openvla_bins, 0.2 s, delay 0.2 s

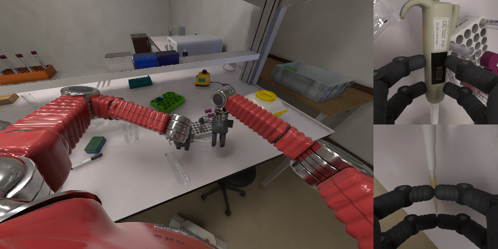R 147 92 601, 3 83 55, 20 -55 81, 0, tips 18 -8 130, 18 6 130, -18 7 130, -18 -5 130. L -8 71 607, 9 25 96, 14 -96 23, 18, tips 19 17 146, 18 -18 146, -18 -17 146, -18 17 146. Camera 1468, 0 -72 -69

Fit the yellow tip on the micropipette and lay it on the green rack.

123 127 128 128 128 128 0 128 138 120 128 114 114 128 114 115 128 142 114 128 128 128 128 128 128 7 128 128 128 128 128 128 128 128 128 128 128 128
